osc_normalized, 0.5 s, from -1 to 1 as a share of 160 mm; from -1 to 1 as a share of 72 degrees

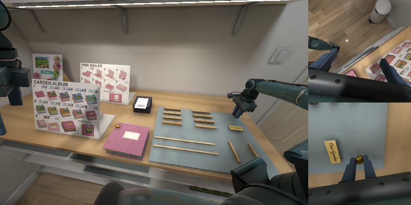R 373 -666 59, 0 -1 -100, 94 -35 0, 19. L 399 238 341, -9 36 -93, 97 24 0, 108. Base. Camera 111 -30 510, 75 -27 -61, -34 -94 0

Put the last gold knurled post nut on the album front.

[0.058, 0.694, 0.057, 0.004, 0.002, 0.304, 0.73, 0.000, 0.000, 0.000, 0.000, 0.000, 0.000, -0.96, 0.000, 0.000, 0.000]
